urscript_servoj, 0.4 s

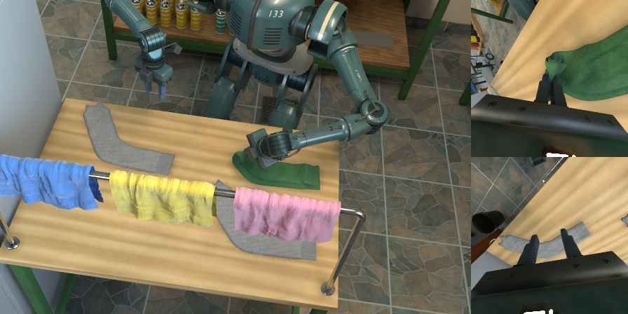R joints 103 44 -93 104 -79 93 -110, 447 -178 974, 0 0 -100, 17 99 0, 44. L joints 69 48 -75 94 111 -83 10, 426 149 861, -30 -50 -81, 42 69 -59, 6. Torso joints 332. Base. Camera 1440 508 2210, -57 -23 -79, -45 89 7
servoj([1.8030, 0.7632, -1.6305, 1.8173, -1.3830, 1.6250, -1.9200]) # right
rq_move(153) # right
servoj([1.2042, 0.8415, -1.3053, 1.6364, 1.9458, -1.4427, 0.1829]) # left
rq_move(241) # left
set_torso([0.332])
set_base([0.000, 0.000, 0.0000])

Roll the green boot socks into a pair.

servoj([1.1575, 0.8414, -1.2753, 1.5381, 2.0375, -1.4670, 0.0754]) # left
rq_move(243) # left
set_base([0.000, 0.000, 0.0001])
